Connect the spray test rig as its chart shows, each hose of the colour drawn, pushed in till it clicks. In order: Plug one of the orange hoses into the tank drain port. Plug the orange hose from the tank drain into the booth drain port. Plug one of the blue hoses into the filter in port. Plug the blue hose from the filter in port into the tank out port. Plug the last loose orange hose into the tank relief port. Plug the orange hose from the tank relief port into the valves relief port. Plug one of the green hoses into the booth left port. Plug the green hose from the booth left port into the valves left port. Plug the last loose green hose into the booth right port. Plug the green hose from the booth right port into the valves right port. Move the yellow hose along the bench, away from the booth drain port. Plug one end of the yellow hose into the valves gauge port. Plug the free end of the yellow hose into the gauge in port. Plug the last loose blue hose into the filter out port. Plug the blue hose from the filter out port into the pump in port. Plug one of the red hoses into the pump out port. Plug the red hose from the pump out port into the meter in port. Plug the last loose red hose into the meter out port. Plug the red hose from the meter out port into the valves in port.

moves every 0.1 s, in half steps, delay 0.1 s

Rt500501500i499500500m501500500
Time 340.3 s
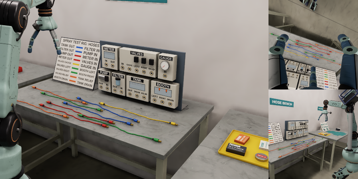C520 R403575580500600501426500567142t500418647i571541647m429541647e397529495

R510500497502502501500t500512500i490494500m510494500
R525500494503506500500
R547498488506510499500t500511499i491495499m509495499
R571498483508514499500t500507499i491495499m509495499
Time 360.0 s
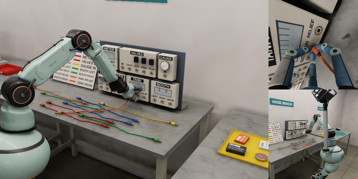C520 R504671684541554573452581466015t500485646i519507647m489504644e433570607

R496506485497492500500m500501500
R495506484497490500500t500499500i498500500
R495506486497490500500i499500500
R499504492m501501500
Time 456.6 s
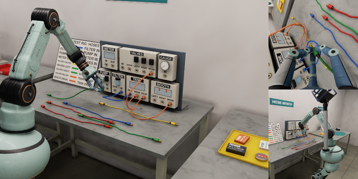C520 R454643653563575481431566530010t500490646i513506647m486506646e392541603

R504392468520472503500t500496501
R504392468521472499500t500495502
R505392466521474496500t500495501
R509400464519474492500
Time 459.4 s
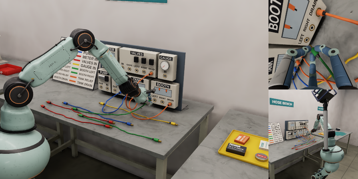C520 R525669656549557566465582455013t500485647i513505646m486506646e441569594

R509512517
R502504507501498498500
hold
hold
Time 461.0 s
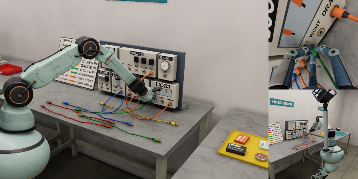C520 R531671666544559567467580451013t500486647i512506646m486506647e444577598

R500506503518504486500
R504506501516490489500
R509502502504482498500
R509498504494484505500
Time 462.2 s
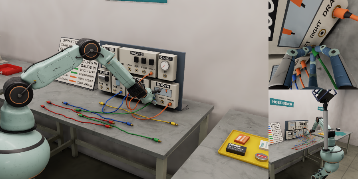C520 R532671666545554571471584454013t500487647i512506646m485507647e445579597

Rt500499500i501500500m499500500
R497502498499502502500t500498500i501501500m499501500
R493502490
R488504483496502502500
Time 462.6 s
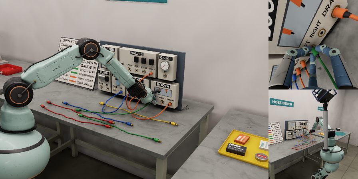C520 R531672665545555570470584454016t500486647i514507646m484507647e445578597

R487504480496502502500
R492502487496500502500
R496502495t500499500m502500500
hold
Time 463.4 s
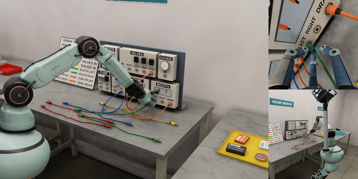C520 R529672663545557569469582452012t500487647i513507647m487507647e444576597

Rt500499500i495498500m501499500
Ri494497500m500499499
Rt500505498i495498497m506496497
R502500501t500509496i491495494m512494494
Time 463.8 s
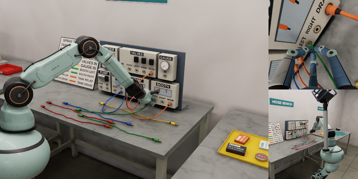C520 R529672662545557569469582452009t500487647i509505648m487506648e444576596

Rm512494494
Rt500509496i490495494m513493493
R500496503
R502492507
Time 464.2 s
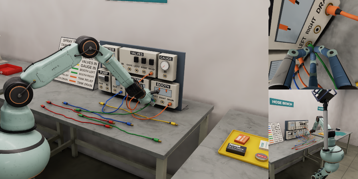C520 R529672663545557569469582452006t500490646i509505647m489506647e444576597

R509492512i490494494
R514496515t500508496i488493493m514492492
R514498521t500508496i487492492m515490491
R512498524t500508496
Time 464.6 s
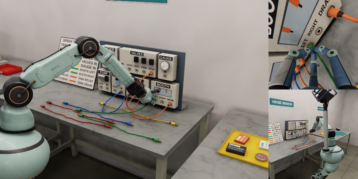C520 R531671664545558568469582452005t500492645i510507647m490508647e444577597

R510498523t500505497i489493493m512491493
R509494517
R508500516
R508504513
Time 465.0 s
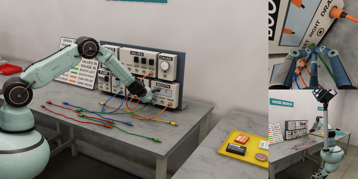C520 R531671665545558568468581451006t500495644i510509646m490510647e444577597

R502506504
R496504495
R495502494
Rt500507497i488494494m512493493
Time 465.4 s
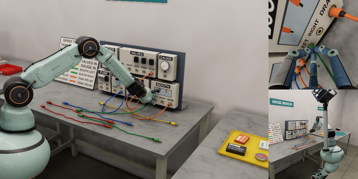C520 R530671664545557569469582452005t500492645i510505646m490506647e444576597

Rt500506498i490497496m510494495
Rt500503499i492497497m508495496
hold
hold
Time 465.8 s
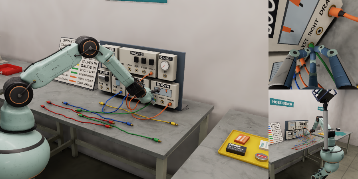C520 R530671664545557569469582452003t500492645i510504646m491504646e444576597

Rt500501499i494499497m506498497
Rt500495501i500502499m500502499
Rt500489501i506506500m493506500
Rt500488501i508507500m492506500
Rt500491501i508507501m491507501
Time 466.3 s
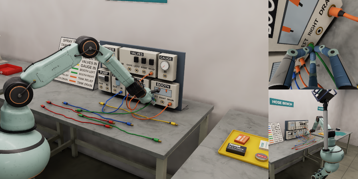C520 R530671664545557569469582452016t500483646i514508646m486508646e444576597

Ri505503501m495503501
Ri502501500m498501500
hold
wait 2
R496492495
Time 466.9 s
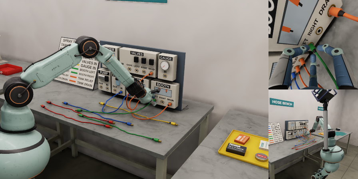C520 R530671664545557569469582452026t500479647i518511646m482510646e444576597

R491480488
R482466471498498499500
R469456451494494498500
R456440442491486496500
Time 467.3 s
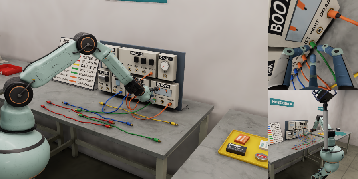C520 R526665657544558568471581450026t500479647i518511646m482510646e440568593

R444428448490478490500
R439414464491470486500
R436404484491466483500
R435396493490464480500
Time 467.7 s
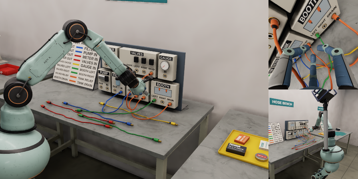C520 R513647650537559572490580440026t500479647i518511646m482510646e429552586

R433396499491462478500
R423408502491458478500
R409424504487452478500
R398462505482448484500
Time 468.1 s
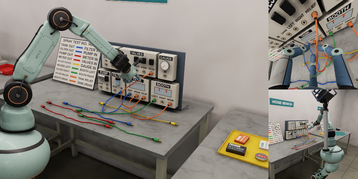C520 R496627650524559577522573436026t500479647i518511646m482510646e414539581

R391502505480444493500
R395538503480446500500
R402562503478450506500
R405576506480450510500
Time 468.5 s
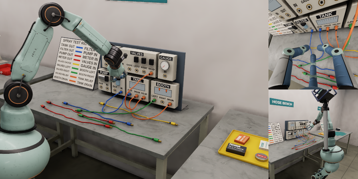C520 R472633650498570571548563439026t500479647i518511646m482510646e410538581

R408582505480450513500
R411584505480450513500
R411582505480450513500
R408584505482446514500
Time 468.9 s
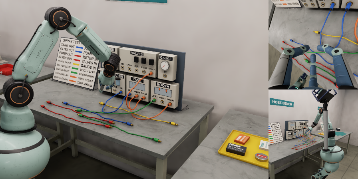C520 R452651651468578554563560451026t500479647i518511646m482510646e416544589

R410582507483444512500
R417578507485448514500
R427572507486452512500
R444560508490460507500
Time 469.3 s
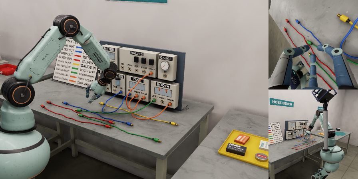C520 R433668652444579527573562471026t500479647i518511646m482510646e422555602

R464542508494472505500
R484524505498486503500
hold
R500500500500500500500
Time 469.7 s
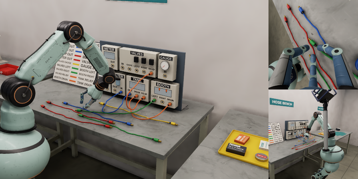C520 R428675653440578517575563479026t500479647i518511646m482510646e423560607

hold
hold
R497502500500500503500
R492506501502500507500
R484510505503500512500
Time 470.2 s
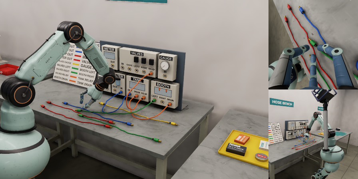C520 R427675653438576518574565480026t500479647i518511646m482510646e424561607

R477512507505500519500
R474516508506502522500
R474518508506502522500
R480520507505500516500
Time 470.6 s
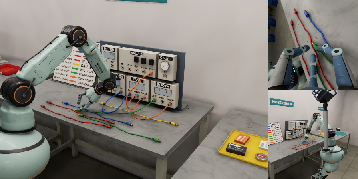C520 R422678655427566521563576482026t500479647i518511646m482510646e428567610

R488524503503500510500
R496524499
R498520499
R500512500
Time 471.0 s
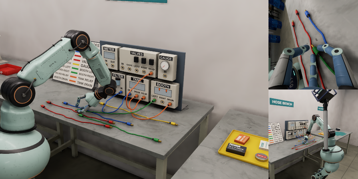C520 R420682655424562521560578483025t500479647i518510646m482509646e430572612

Ri499500500m500502501
hold
Ri499502501m500504502
Rm500505502
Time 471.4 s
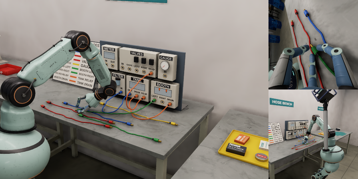C520 R420683655425562521560578483024t500479647i518509646m482507646e430572612

R496504502i499503501m500506502
R492504504m500507502
R490504503
Ri499503500m500508502
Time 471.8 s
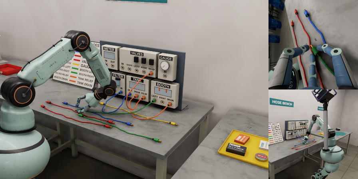C520 R420683655425562522560578483024t500479647i518510647m483508646e430572612

hold
Rm499508502
Rm499508502
Rm499509502
Rt500502500i499499500m500505501
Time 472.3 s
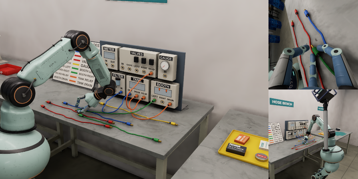C520 R420682655425562521560578483024t500479647i518510647m483508646e429572612

R496506502502500501500t500509500i485491494m515493494
hold
Ri485492494m515493494
Ri483494491m517494492
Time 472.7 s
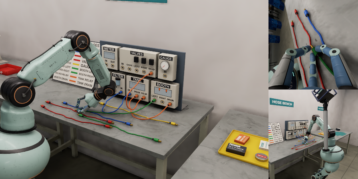C520 R419683656425562522560579483011t500487647i513504645m487504645e430572613

Ri482495491m517496492
Ri483497491m517498492
hold
hold
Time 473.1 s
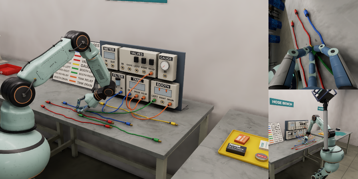C520 R419683656424562522560579483009t500488647i513503645m488502645e430573613

hold
R500498500
R500494500
R500486500
R501478498
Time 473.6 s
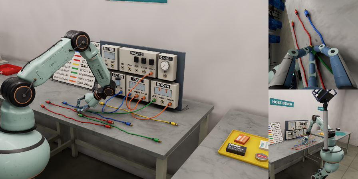C520 R419682656424562522559579483009t500488647i513503645m488502645e429571612

R509466502
R515460506
R515466506
R511476506
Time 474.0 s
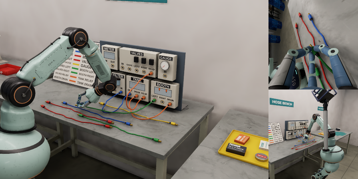C520 R421674656425562522560578483009t500488647i513503645m488502645e428567610

R508488503
hold
hold
hold
R509492502498508499500
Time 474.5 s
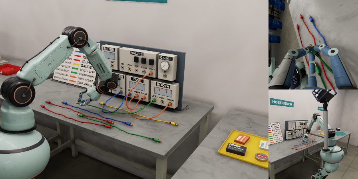C520 R422673657424562522560579483009t500488647i513503645m488502645e428567610

R523482503498520496500
R542464504496536492500
R560450508494548491500
R571442509496558489500
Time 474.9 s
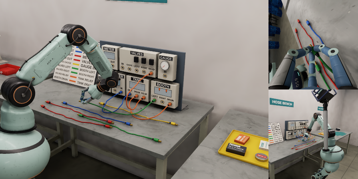C520 R429667658432565534558576470009t500488647i513502645m488502645e426559603

R577438508496562489500
R578436509497562490500
R577436511499562494500
R577438511501560496500
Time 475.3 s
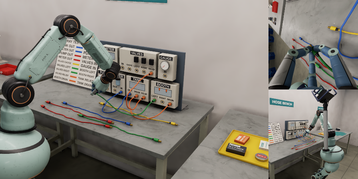C520 R447654661459570558543571444009t500488647i512502645m488502645e419548593

R578438509502558497500
R580436511506558499500
R577438511507558500500
R577440511509556502500
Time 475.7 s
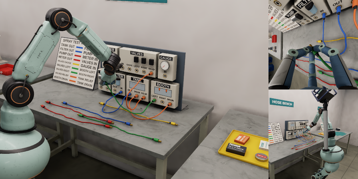C520 R465640663488568572515573433009t500488647i512502645m488502645e413541587

R579440512510554503500
R579440512514554505500
R578442514515552506500
R571462522516548509500
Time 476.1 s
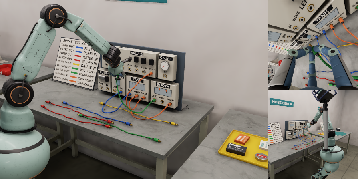C520 R483626665517562577485579440008t500488647i512503645m488502645e409538585

R561488532515544514500
R545512537511534516500
R531528539508526516500
R520530533506518512500
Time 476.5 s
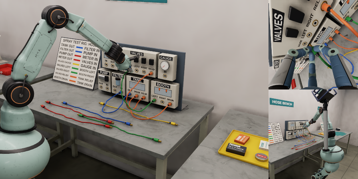C520 R495625672532558575461580455008t500488647i512503645m488502645e413542589

R515522524504514508500
R506510512
R500504503
hold
